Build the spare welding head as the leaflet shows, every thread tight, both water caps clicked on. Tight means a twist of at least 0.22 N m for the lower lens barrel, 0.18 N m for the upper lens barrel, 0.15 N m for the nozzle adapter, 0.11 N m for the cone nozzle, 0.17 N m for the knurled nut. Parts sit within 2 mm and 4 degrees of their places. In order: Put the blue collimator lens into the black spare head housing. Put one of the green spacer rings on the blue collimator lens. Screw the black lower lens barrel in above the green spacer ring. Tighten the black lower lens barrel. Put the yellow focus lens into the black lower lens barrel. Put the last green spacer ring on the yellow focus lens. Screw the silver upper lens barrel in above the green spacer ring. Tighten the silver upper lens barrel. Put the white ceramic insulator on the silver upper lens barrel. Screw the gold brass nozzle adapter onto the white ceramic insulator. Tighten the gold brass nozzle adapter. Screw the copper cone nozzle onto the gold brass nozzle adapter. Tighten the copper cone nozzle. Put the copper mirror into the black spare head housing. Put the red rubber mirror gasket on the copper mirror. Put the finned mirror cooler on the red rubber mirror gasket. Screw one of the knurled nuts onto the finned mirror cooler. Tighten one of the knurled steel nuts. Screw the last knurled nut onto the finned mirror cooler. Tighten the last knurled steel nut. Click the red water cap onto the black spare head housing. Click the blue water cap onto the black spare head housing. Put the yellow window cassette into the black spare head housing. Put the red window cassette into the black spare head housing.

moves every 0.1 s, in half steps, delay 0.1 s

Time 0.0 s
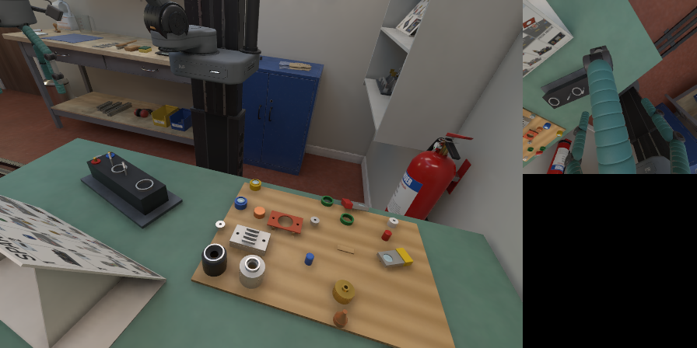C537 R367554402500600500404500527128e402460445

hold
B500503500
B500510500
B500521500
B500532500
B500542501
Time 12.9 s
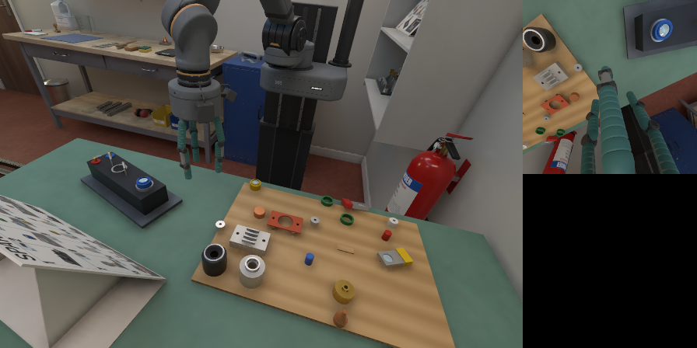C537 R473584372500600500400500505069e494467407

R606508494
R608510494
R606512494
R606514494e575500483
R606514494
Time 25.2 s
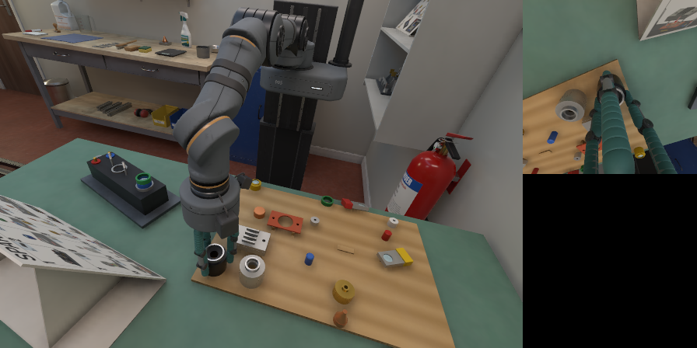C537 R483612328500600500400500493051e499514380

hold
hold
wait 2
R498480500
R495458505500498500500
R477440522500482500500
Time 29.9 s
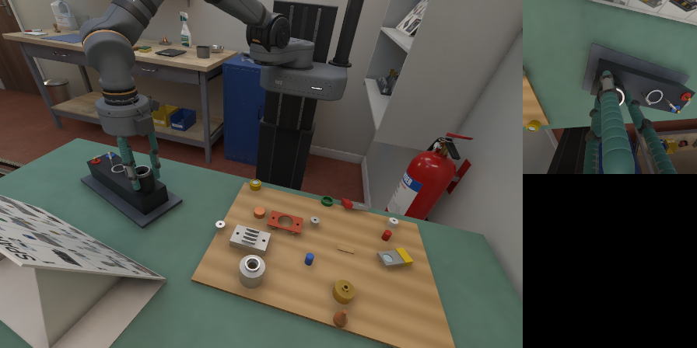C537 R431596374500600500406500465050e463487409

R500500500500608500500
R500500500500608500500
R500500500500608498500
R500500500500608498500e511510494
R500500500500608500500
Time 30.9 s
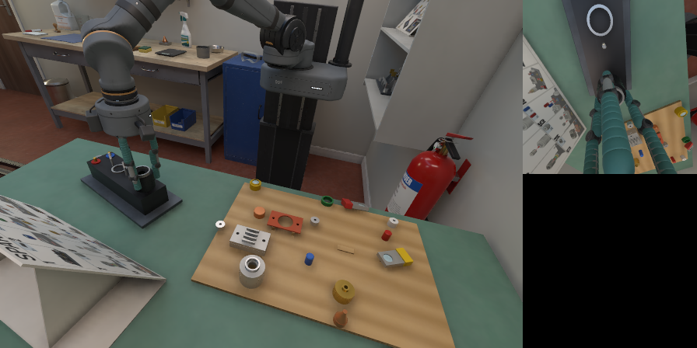C537 R431596374500600500510500599050e468490407

R500500500500608500500
R500500500500608500500
R500500500500606500500
R500500500500608500500
R500500500500608500500
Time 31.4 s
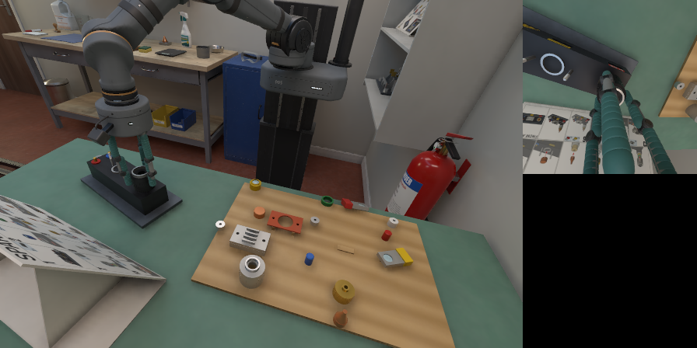C537 R431596374500600500589500545050e470492406

R500500500500608500500
R500500500500606500500
R500500500500602500510
R500500500500564500500
R500500500500516500500
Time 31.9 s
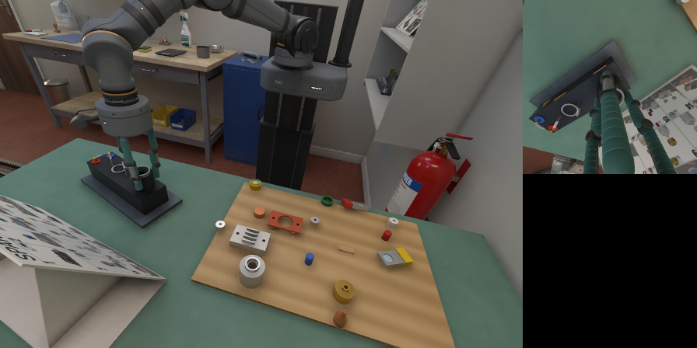C537 R431596374500600500586500449051e472495406

R500500500500460500500
R500500500500416500500
R500500500500396500500
R500500500500394500500
R500500500500394500500
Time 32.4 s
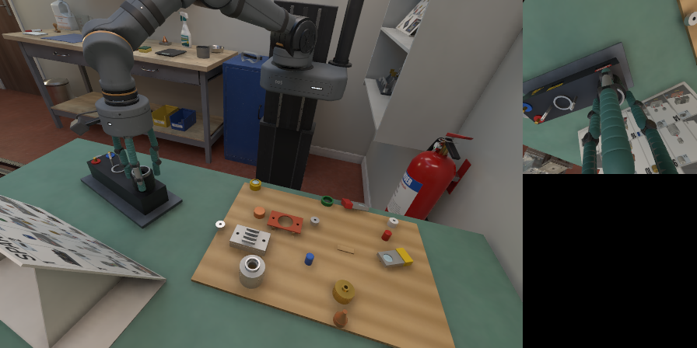C537 R431597374500600500599500488061e471493406

R500500500500396500500
R500500500500396500500
R500500500500396500500
R500500500500396500500
R500500500500396498500
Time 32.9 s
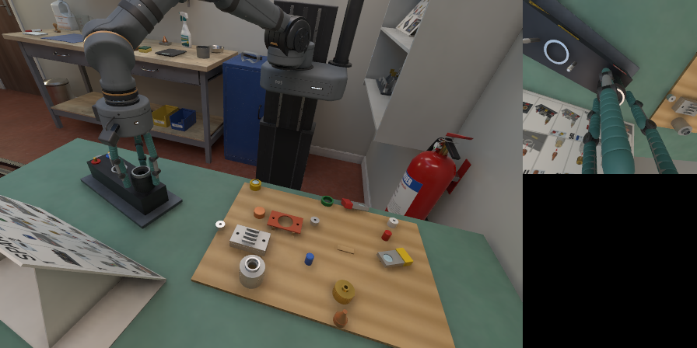C537 R432596374499600500564500577061e469491406

R500500500500394498500
R500500502500396500500
R500500500500396500500
R500500500500394500500
R500500500500396500500
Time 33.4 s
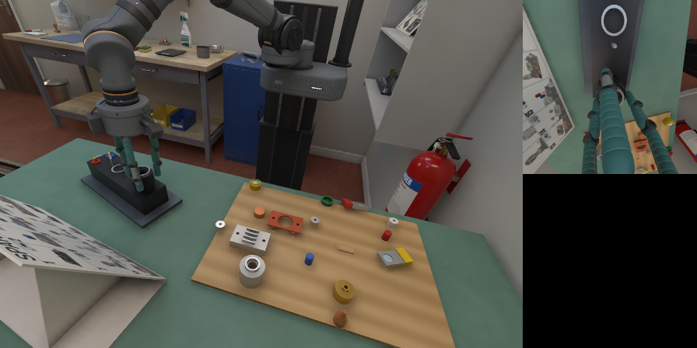C537 R431596374499600500471500596061e467489407

R500500500500396498500
R500500500500394498500
R498500500500394500500
R500500500500396500500
R500500500500394500500
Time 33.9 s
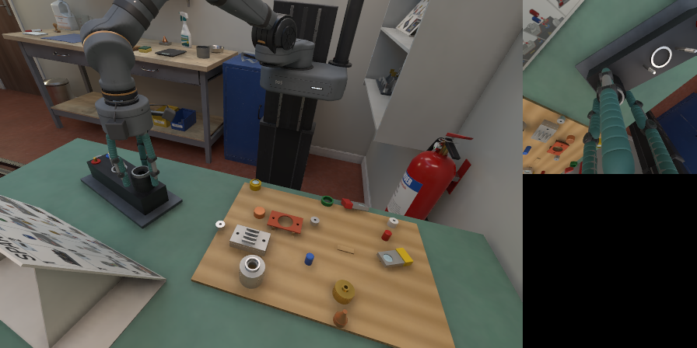C537 R431597374500600500404500528061e465488408

R500500500500394500500
R500500500500396500500
R500500500500394500500
R500500500500394500500
R500500500500394500500
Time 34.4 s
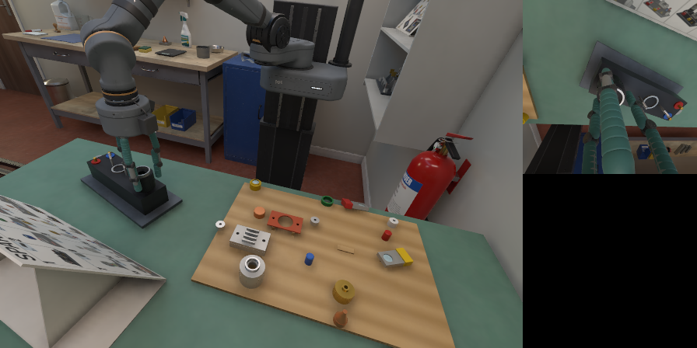C537 R431597374500600500424500435061e463487409

R500500500500402500485
R500500500500438500500
R500500500500484500500
R500500500500540500500
R500500500500584498500
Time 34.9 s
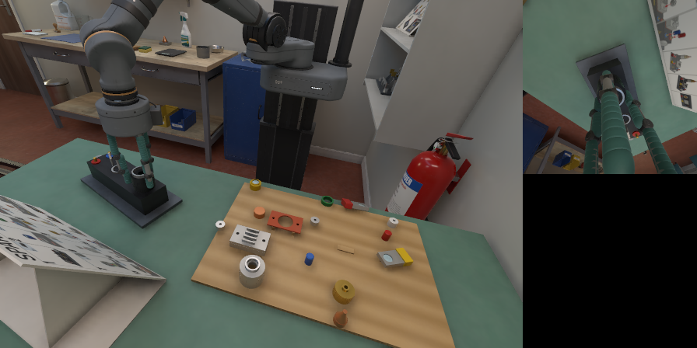C537 R431597374500600500480500402051e462487410

R500500500500604498500
R500500500500606500500
R500500500500608500500
R500500500500606500500
R500500500500606500500
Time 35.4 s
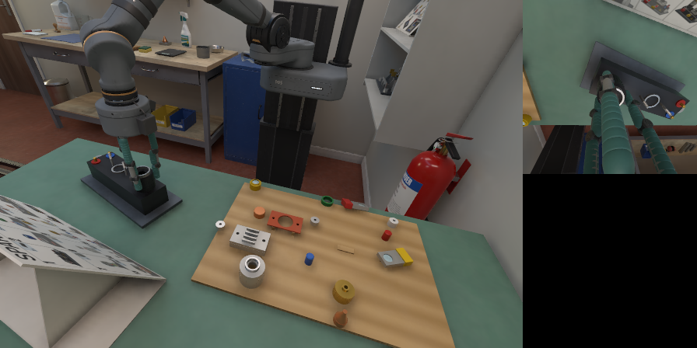C537 R431597374500600500411500455051e463487409

R500500500500604500500
R500500500500604500500
R500500500500606500500
R500500500500606500500
R500500500500606500500
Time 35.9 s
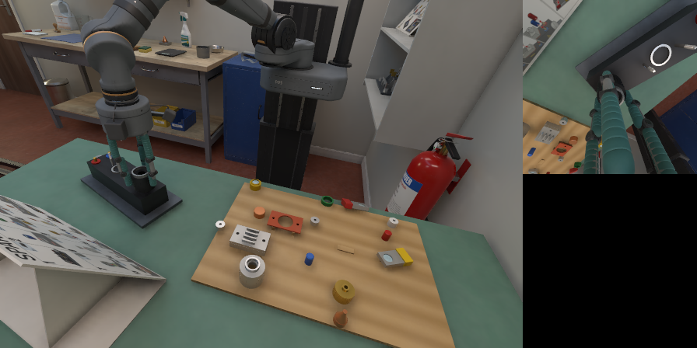C537 R431597374500600500414500550051e465488408

R500498500500606500500
R500498500500604500500
R500498500498606500500
R500498500498606500500
R500498500500606500500e515512497
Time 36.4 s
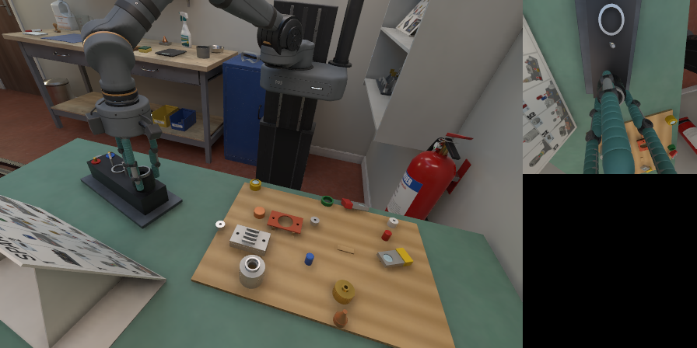C537 R431597374500600500495500600051e467489407

R500498500500606500500
R500498500500606500500
R500498500500604500500
R500498500500604500500
R500498500500606500500
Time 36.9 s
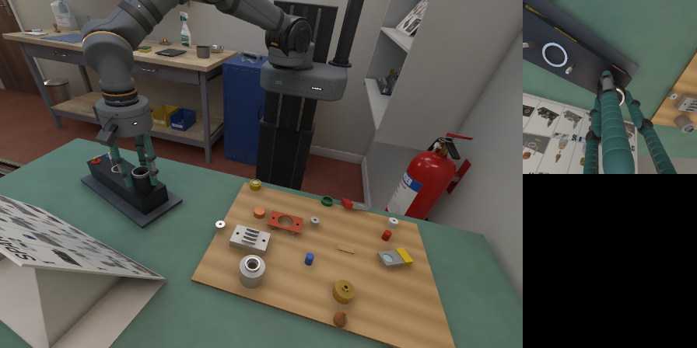C537 R431597374500600500581500559051e470492406

R500498500500608500500
R500498500500604500500
R500498500500604500500
R500498500500598500500
R500498500500562500500
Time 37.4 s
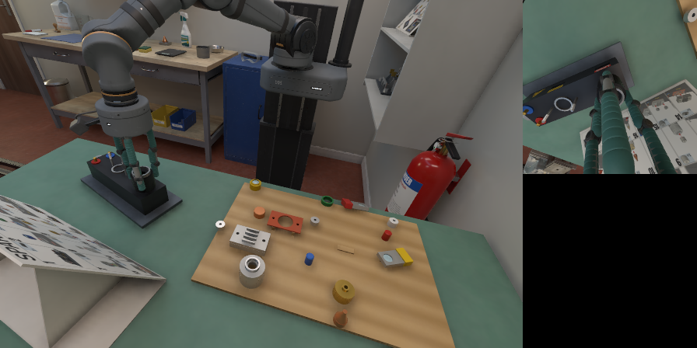C537 R431597374500600501594500466051e472495406

R500498500500522500500
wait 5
R500496500
hold
hold
R500496500500500500510
R500496500500494500500
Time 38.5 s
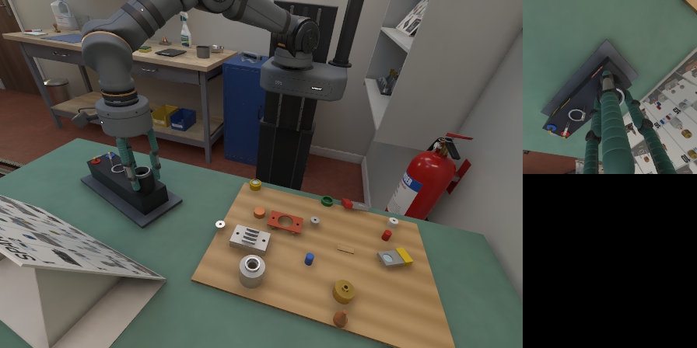C537 R431597374500600500581500441051e472495406

R500498502500456500500
R500502502500416500500
R500502500500398500500
R502502500500396500500
R500500500500394500500
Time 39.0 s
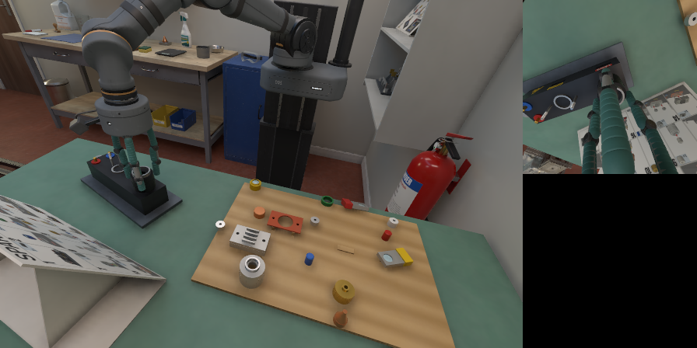C537 R431596374500600500599500488061e471494406

R500500500500396500500
R500500500500394500500
R500500500500396500500
R500498500500396500500
R500500500500396498500
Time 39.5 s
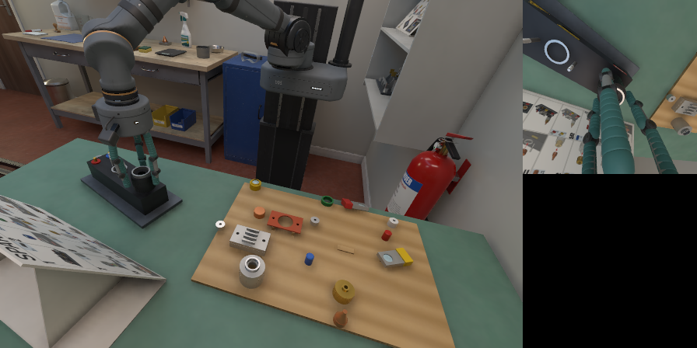C537 R431596374499600500564500577061e470491406

R500500500500394498500
R500500500500394500500
R500500500500396500500
R500500500500394500500
R500500500500396500500
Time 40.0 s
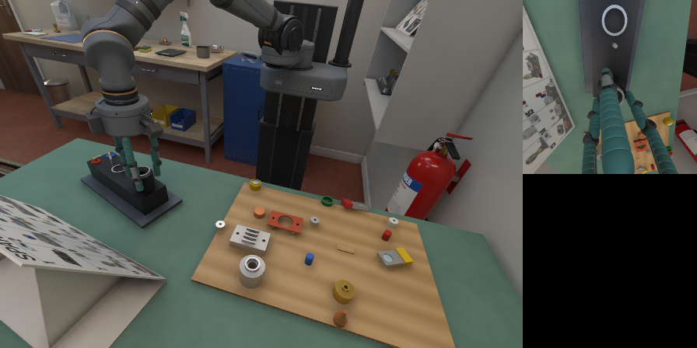C537 R431596374500600500471500596061e467489407

R500500500500396498500
R500500500500394498500
R500500500500394500500
R500500500500394500500
R500500500500396500500
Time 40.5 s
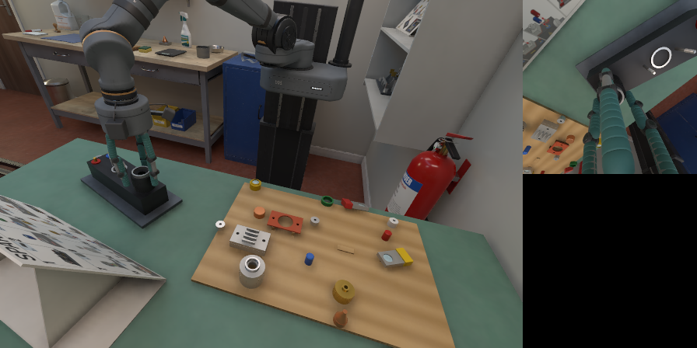C537 R431596374500600500404500528061e465488408

R500500502500394500500
R500500500500394500500
R500500500500396498500
R500500500500396498500
R500500500500396500500
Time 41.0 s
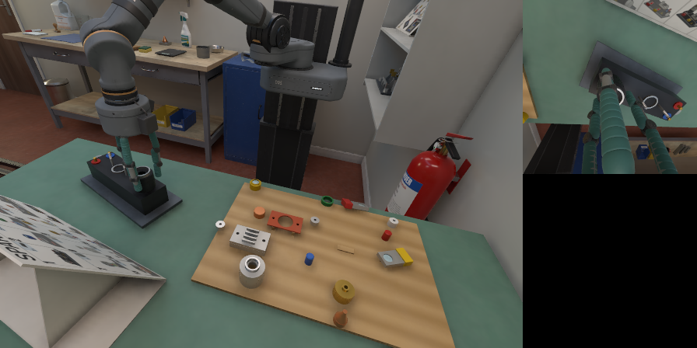C537 R431596374500600500424500435061e463487409

R500500500500400500484
R500500500500438500500
R500500500500484500500
R500500500500540500500
R500500500500584500500
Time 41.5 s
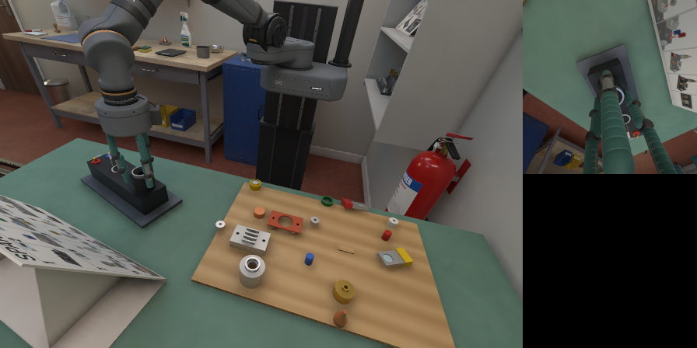C537 R431596374500600500480500402052e462487410

R500500500500604500500
R500500500500606500500
R500500500500606500504
R500500500500606500500
R500500500500606500500
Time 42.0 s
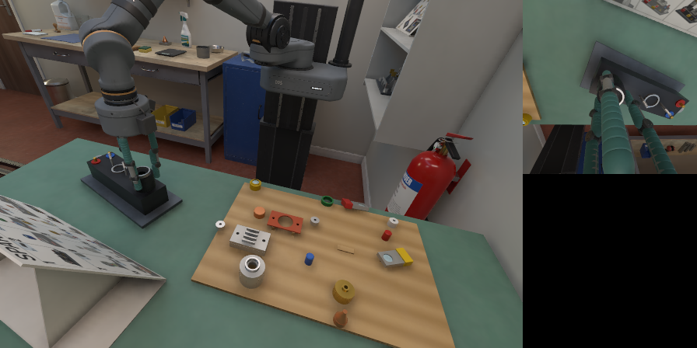C537 R431596374500600500411500455051e463487409

R500500500500608500500
R500500500500606500500
R500500500500604500500
R500500500500606500500
R500500500500606500500
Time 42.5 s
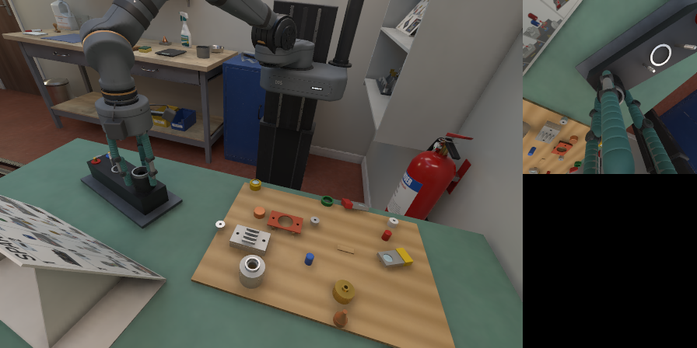C537 R431596374500600500413500550051e465488408

R500498500500606500500
R500498500500606500500
R500498500500604500500
R500498500500604500500
R500498500500606500500
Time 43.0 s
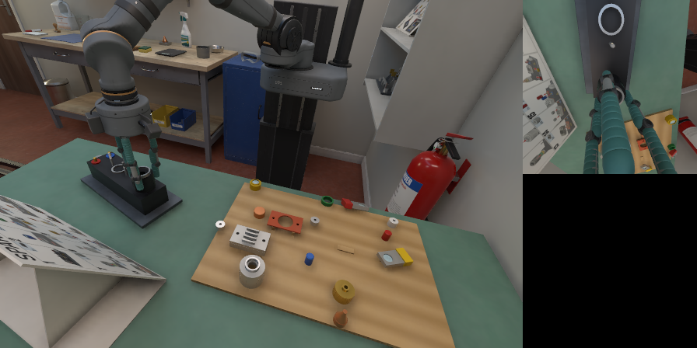C537 R431596374500600500494500600051e467489407

R500498500500606500500
R500498500500606500500
R500498500500606500500
R500498500500604500500
R500498500500606500500
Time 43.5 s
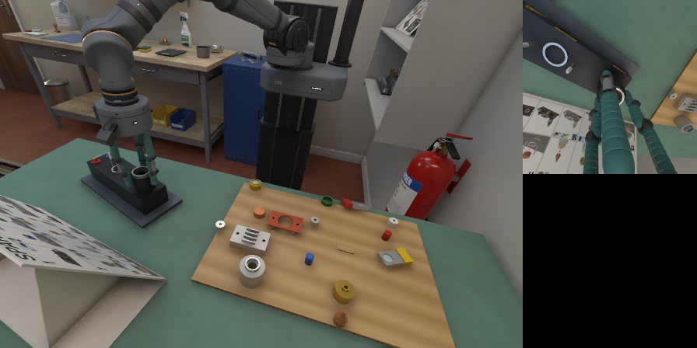C537 R431596374500600500581500559051e469491406

R500498500500604500500e513514499
R500498500500606500500
R500498500500606500500
R500498500500598500500
R500498500500562500500
